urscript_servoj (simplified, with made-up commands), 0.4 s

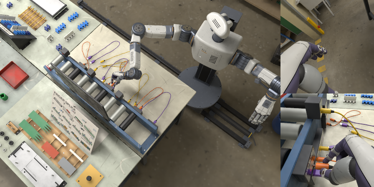R joints 107 60 -110 93 -130 96 -27, 620 -499 124, 56 -19 -81, -33 -94 -1, 2, tips 13 34 125, 16 58 126, 6 45 63, -10 43 56, -22 42 51. L joints 129 66 -72 92 91 -110 26, 450 399 417, 0 0 -100, -100 0 0, 96, tips 15 12 123, 21 -106 124, 4 -106 125, -13 -107 122, -28 -104 102. Torso joints 575. Base. Camera 1171 133 1880, -31 -22 -93, -52 85 -3
right: servoj([1.8603, 1.0397, -1.9144, 1.6174, -2.2669, 1.6694, -0.4693])
right: rq_move(249)
right: set_thumb([0.013, 0.034, 0.125])
right: set_index([0.016, 0.058, 0.126])
right: set_middle([0.006, 0.045, 0.063])
right: set_ring([-0.010, 0.043, 0.056])
right: set_little([-0.022, 0.042, 0.051])
left: servoj([2.2443, 1.1506, -1.2519, 1.5982, 1.5922, -1.9155, 0.4541])
left: rq_move(0)
left: set_thumb([0.015, 0.012, 0.123])
left: set_index([0.021, -0.106, 0.124])
left: set_middle([0.004, -0.106, 0.125])
left: set_ring([-0.013, -0.107, 0.122])
left: set_little([-0.028, -0.104, 0.102])
set_torso([0.575])
set_base([0.000, 0.000, 0.0000])

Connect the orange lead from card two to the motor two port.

right: servoj([1.8527, 1.0196, -1.9120, 1.5848, -2.2627, 1.6651, -0.4706])
right: rq_move(255)
right: set_thumb([0.014, 0.049, 0.120])
right: set_index([0.018, 0.045, 0.121])
right: set_middle([0.006, 0.045, 0.062])
right: set_ring([-0.011, 0.042, 0.056])
right: set_little([-0.021, 0.042, 0.051])
left: servoj([2.2431, 1.1494, -1.2527, 1.5966, 1.5915, -1.9143, 0.4537])
set_base([0.000, 0.000, 0.0002])
